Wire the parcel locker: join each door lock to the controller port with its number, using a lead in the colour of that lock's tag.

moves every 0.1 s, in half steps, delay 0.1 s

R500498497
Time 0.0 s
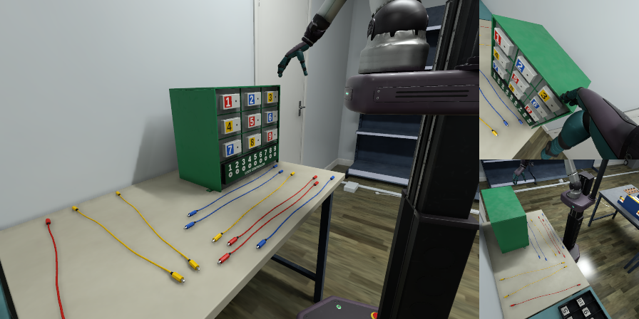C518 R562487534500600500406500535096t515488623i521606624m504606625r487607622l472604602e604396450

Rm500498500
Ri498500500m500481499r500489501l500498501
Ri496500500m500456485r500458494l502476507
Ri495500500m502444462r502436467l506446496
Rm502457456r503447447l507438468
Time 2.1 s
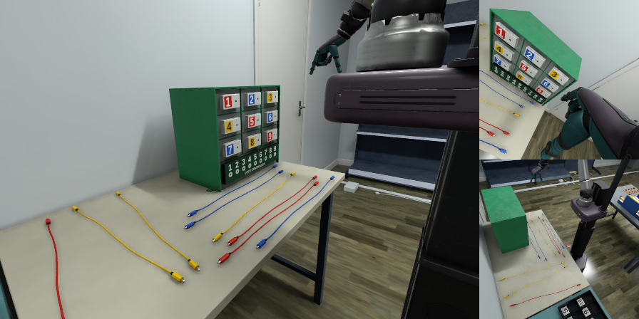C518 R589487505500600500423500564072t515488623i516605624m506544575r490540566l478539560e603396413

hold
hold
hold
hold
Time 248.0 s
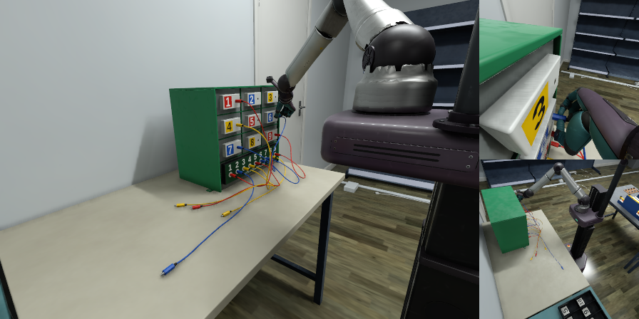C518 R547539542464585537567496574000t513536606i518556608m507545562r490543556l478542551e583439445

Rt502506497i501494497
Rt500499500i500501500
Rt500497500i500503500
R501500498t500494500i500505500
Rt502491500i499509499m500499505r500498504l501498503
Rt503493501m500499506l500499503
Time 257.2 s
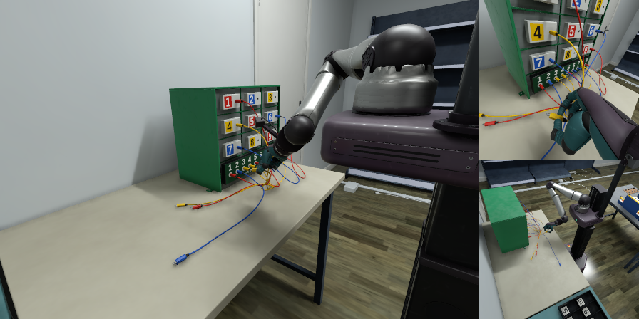C518 R515569434451586513520497598001t518534606i519556608m507545562r490543556l478542551e586485460

R612436618500554500500e644418454
R607438632502540501500e653398435
R600442639502530501500e639394420
R590446642501524498500t501512494i502489493e618404418
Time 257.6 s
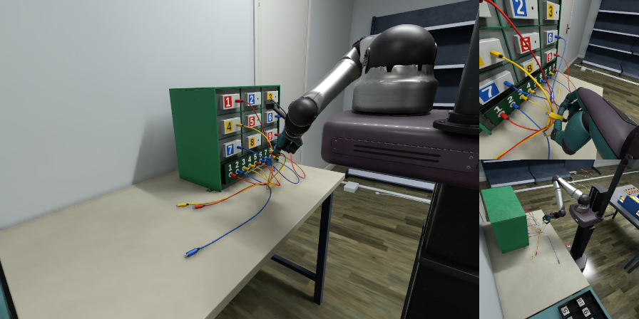C518 R533558453457586528551497586001t518534606i519556608m507545562r490543556l478542551e608474454

R571454640501520498500t500507496i501493496
R543464635500518500500
R510476626502514501500t500508496
R477488617500512500500e473500517
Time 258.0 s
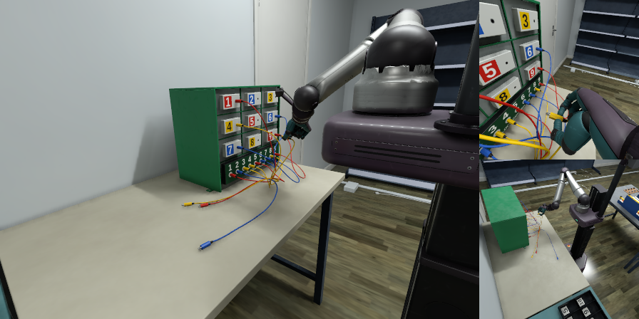C518 R546551475462586533561497579002t518534606i519556608m507545562r490543556l478542551e623461442

R453498606500510500500t501509495i502492495e451520537
R437508598500508500500t501511494i502490494e437532546
R434520585t501512494i502489493e434538546
R440530570503504500500t501514493i502487492e437546543
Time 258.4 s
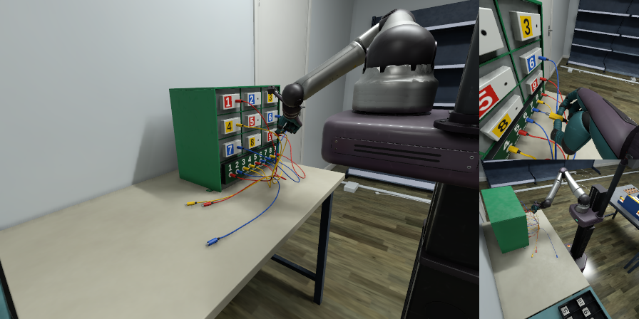C518 R541550494463586535566497575002t519534606i519556608m507545562r490543556l478542551e617462446

R450542553t501515492i503486491
R459552537t501516491i503486490
R468552527t501512493i502489493
R474546518500500500500t500507496i501493496
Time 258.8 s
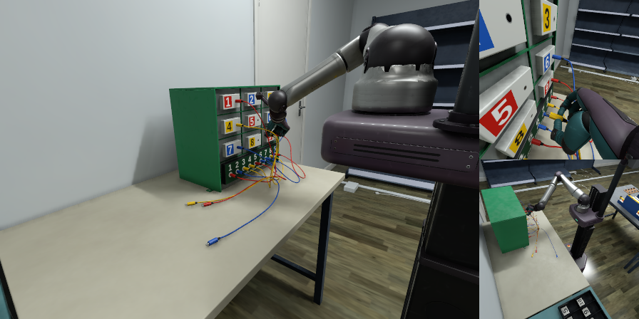C518 R532556505464586537567497574001t518534606i519556608m507545562r490543556l478542551e608469453

R485534511
R491518506t501508496
Ri501493496
hold
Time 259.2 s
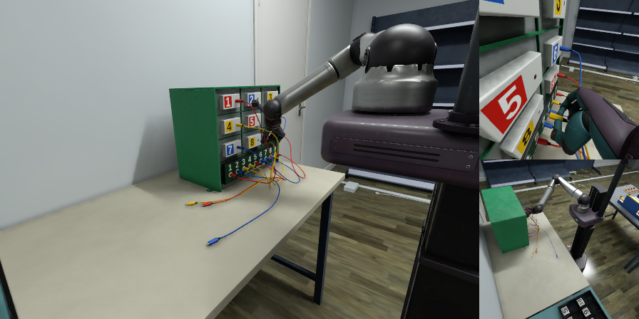C518 R528563508464586536567497574002t518534606i518556608m507545562r490543556l478542551e603474455

hold
hold
hold
R495496504
R487496511
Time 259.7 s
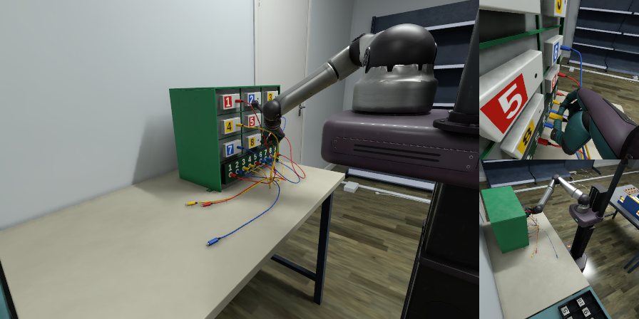C518 R528563508464586536567497574002t519534606i519556608m507545562r490543556l478542551e603474455

R483496513
R485498511
R488498506
R491498506
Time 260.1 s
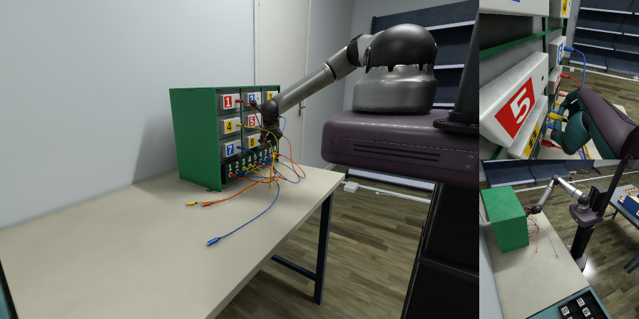C518 R526563510464586536567497574002t519534606i519556608m507545562r490543556l478542551e601475456

R491498506
R492498504
R493498503t501509496i501491495
Rt502511495i502490494
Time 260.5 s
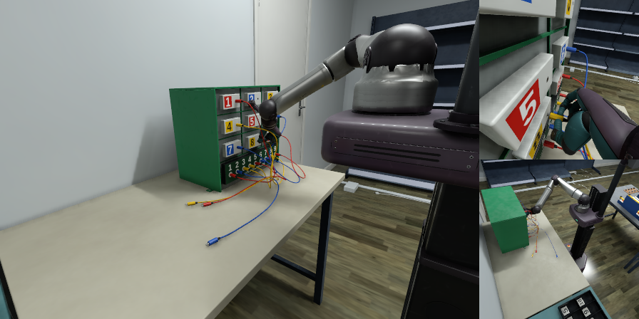C518 R525563511464586536567497574002t518534606i519556608m507545562r490543556l478542551e600475456

Rt502512494i502489493
Rt502514493i503487492
R496498499t502515492i501485490
Rt503516491i503485490
